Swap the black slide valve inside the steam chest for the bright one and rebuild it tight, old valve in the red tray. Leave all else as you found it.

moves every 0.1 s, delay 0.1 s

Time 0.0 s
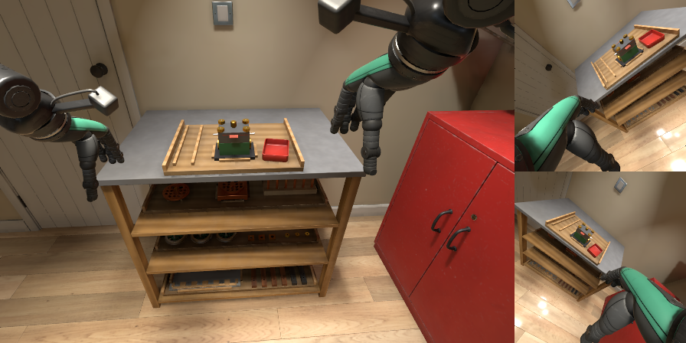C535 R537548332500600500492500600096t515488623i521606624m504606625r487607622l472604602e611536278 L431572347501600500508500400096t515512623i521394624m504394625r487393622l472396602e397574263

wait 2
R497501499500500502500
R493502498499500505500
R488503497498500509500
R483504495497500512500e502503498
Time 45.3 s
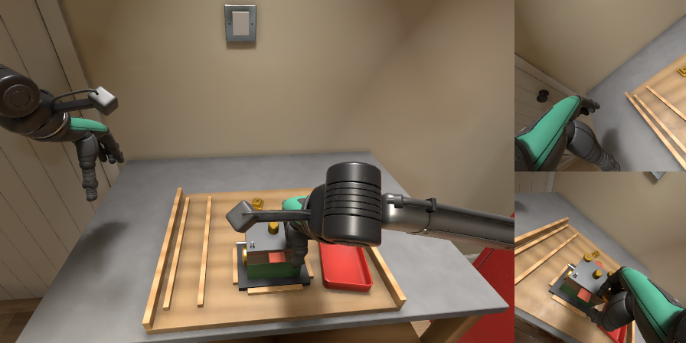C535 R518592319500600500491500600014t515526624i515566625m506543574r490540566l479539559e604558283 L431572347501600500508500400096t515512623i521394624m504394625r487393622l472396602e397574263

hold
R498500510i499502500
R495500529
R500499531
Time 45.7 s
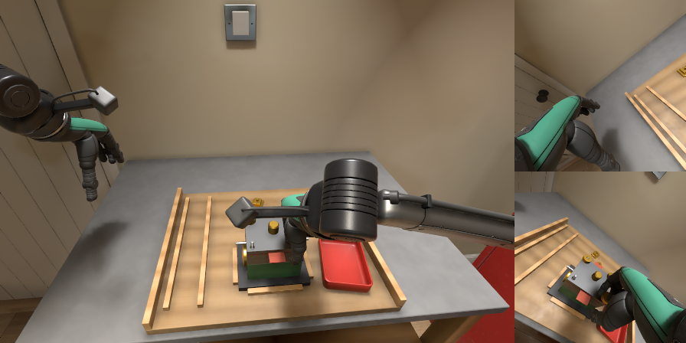C535 R517592324500600500491500600014t515526624i515568625m506543574r490540566l479539559e602558284 L431572347501600500508500400096t515512623i521394624m504394625r487393622l472396602e397574263

R512500514
R522500503
R524500509e518493486
R521499504t494504500
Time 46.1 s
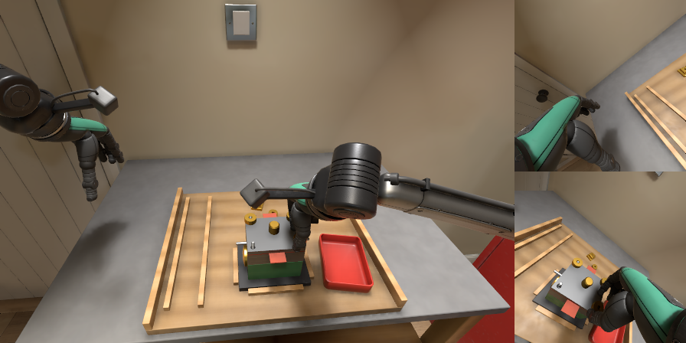C535 R522592328500600499491501600020t520521625i515568625m506543574r490540566l479539559e606557282 L431572347501600500508500400096t515512623i521394624m504394625r487393622l472396602e397574263

R515500483t493509499
R502501474t497508499
R488500487t500502499
R478499496t502500500
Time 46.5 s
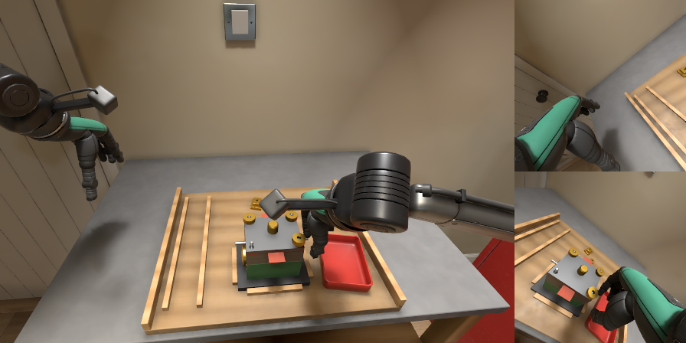C535 R524592323500600500491500600013t513527624i515568625m506543574r490540566l479539559e609556278 L431572347501600500508500400096t515512623i521394624m504394625r487393622l472396602e397574263

R477499489t502499500
R480500495i501496500
R487500518i501492499
R499499527i501495500
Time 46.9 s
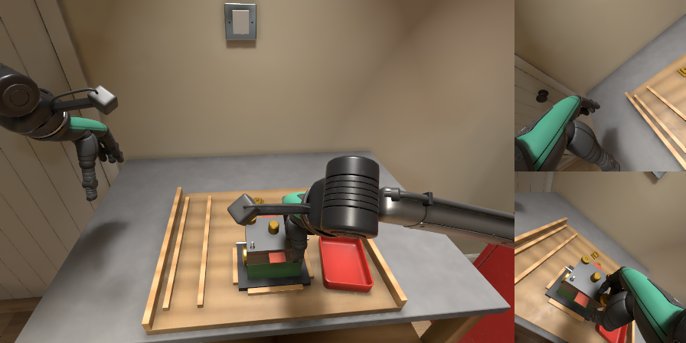C535 R517592324500600500491500600014t515526624i515568625m506543574r490540566l479539559e603558284 L431572347501600500508500400096t515512623i521394624m504394625r487393622l472396602e397574263

R513500512i500499500e510494493
R521500503
R523500510t498500500
R520500505t496504500
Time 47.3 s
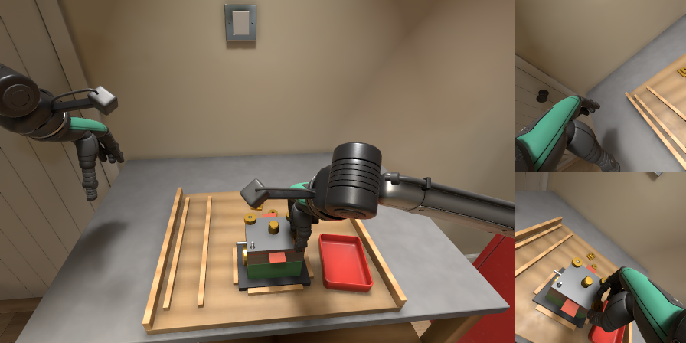C535 R523592329500600499491501600021t516519625i515567625m506543574r490540566l479539559e607556281 L431572347501600500508500400096t515512623i521394624m504394625r487393622l472396602e397574264

R514500483t498509499
R501501473
R487499486t501501500
R479499495
